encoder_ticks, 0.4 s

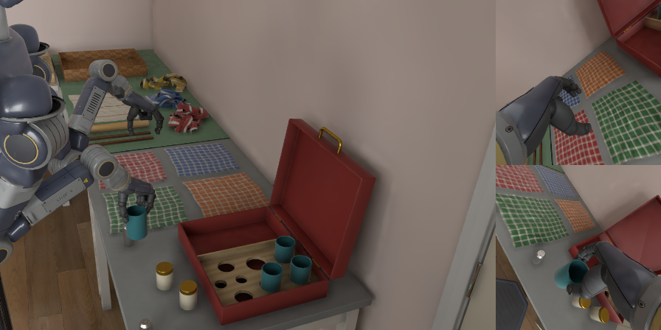R joints 28 -27 -58 127 -17 -74 -12, 302 -8 176, 1 0 -100, 86 50 0, 51, tips 15 12 125, 24 78 126, 6 79 125, -10 42 56, -22 42 51. L joints 13 18 22 122 15 -107 -27, 405 329 262, 0 -1 -100, -100 0 0, 69, tips 14 -5 124, 24 -88 126, 7 -89 125, -10 -40 66, -21 -39 60. Torso joints 684. Base. Camera 95 -1173 952, 37 80 -47, 92 -39 5
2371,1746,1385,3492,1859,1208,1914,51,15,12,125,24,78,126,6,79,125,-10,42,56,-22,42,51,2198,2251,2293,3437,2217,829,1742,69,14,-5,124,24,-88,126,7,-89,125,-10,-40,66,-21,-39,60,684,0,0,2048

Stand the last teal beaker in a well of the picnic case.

2516,1977,1302,3439,2031,1110,1965,37,16,24,124,24,73,125,6,73,124,-10,42,56,-21,42,51,2197,2250,2293,3438,2217,829,1742,69,14,-5,124,24,-88,126,7,-89,125,-10,-40,66,-21,-39,59,684,0,0,2048
